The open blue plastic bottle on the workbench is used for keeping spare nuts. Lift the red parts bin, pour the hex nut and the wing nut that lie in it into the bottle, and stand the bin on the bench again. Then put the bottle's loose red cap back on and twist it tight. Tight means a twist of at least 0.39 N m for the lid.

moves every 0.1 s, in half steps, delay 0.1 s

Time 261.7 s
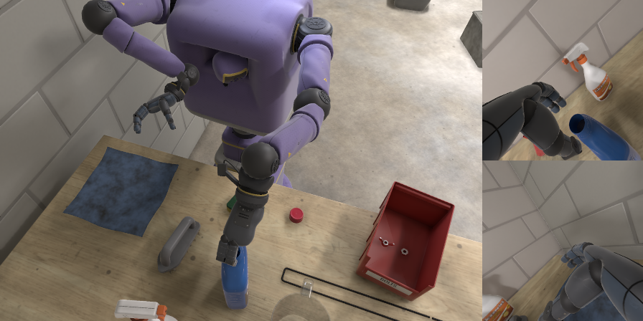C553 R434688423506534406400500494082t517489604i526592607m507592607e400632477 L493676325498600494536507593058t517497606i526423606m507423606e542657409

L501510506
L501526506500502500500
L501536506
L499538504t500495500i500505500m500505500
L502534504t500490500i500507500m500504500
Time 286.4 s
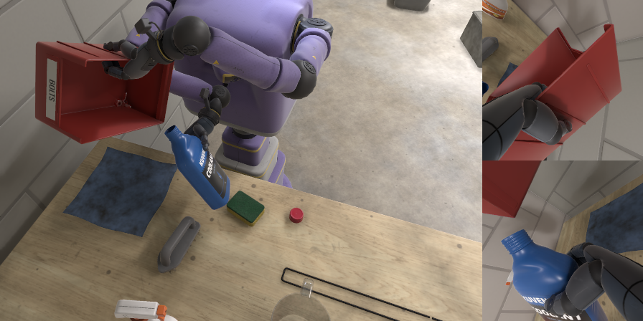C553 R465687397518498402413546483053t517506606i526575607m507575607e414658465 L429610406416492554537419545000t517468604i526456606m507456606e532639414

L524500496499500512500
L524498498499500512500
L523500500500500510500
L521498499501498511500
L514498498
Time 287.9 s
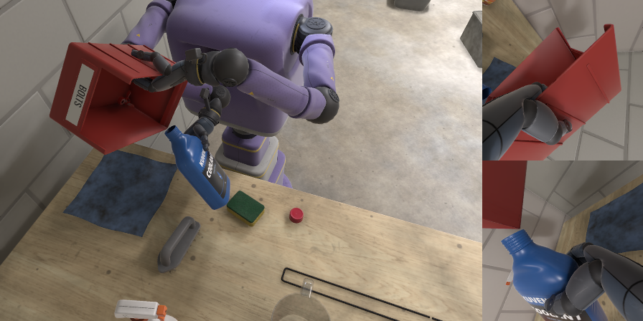C553 R465687397518498402413546483053t517506606i526575607m507575607e414658465 L446610398422464550558429539000t517468604i526456606m507456606e547655409

L536500482511500521500
L536502482511500521500
L535502484511500521500
L522500491506500515500
hold
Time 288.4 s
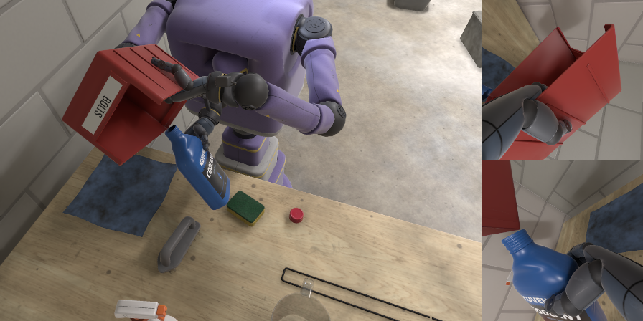C553 R465687397518498402413546483053t517506606i526575607m507575607e414658465 L456610391430444545571437532000t517468604i526456606m507456606e554667408

hold
hold
hold
hold
L498494506
hold
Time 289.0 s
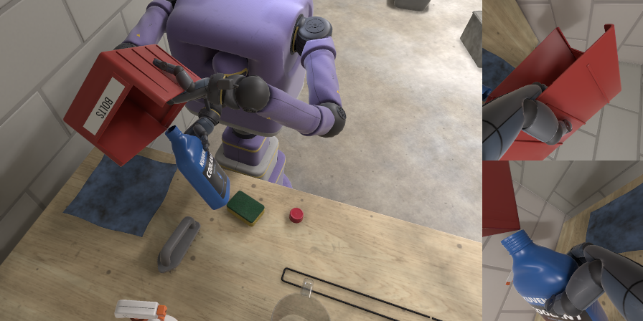C553 R465687397518498402413546483053t517506606i526575607m507575607e414658465 L456610391431444545571438532000t517468604i526456606m507456606e554669409

hold
hold
L491474508
L489448511500500500500
R494492505501496506500e493484502 L498426509499500494500e488436499
R485488506503492512500e488468506 L516422502497498485500
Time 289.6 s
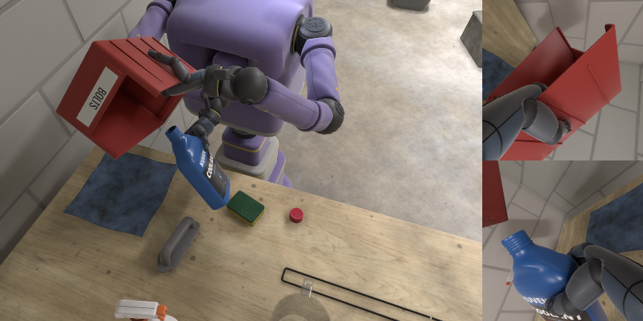C553 R465687397519498402413545482053t517506606i526575607m507575607e414658465 L455604392430445545571437532000t517468604i526456606m507456606e552665408

R478482506504488521500e479450511 L543436490494494475500
R474480505508484526500e472446516 L562462482493492470500e512460504
R471478505508482529500 L573484478494492465500e534442508
R468478506510482530500 L571500477495492464500
R470478507508482532500 L573512478494492465500
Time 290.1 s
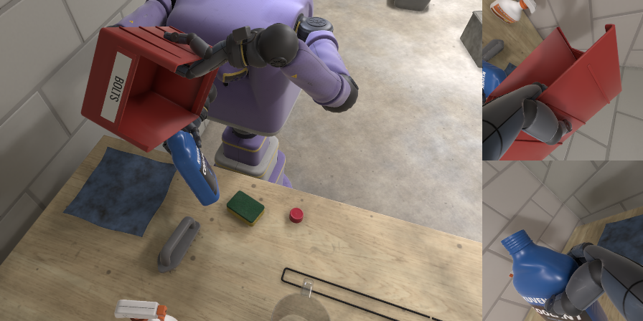C553 R459683398531509405408527472053t517506606i526575607m507575607e408646468 L468594387416468543549422538000t517468604i526456606m507456606e557646409

R470476507507482530500e460466529 L567526481491494465500
R467478507507484530500e461468531 L566536480492494464500
R468476506507484530500e468464531 L566540480492494464500
R471476505508482532500 L566546480492494464500
R470476507510482530500 L570550481492492464500
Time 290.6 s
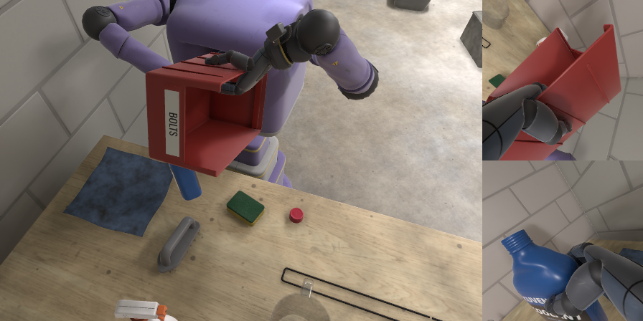C553 R451678399541527413409502458053t517506606i526575607m507575607e399636476 L487605381408501539518413546000t517468604i526456606m507456606e568639412

R470476507510482530500 L572556482492492464500
R470476507507482530500 L573562483494494465500
R471476505507482530500 L573568483493494467500
R471476505508482532500 L571570484494494468500
R471476505508482532500 L571570487493496470500
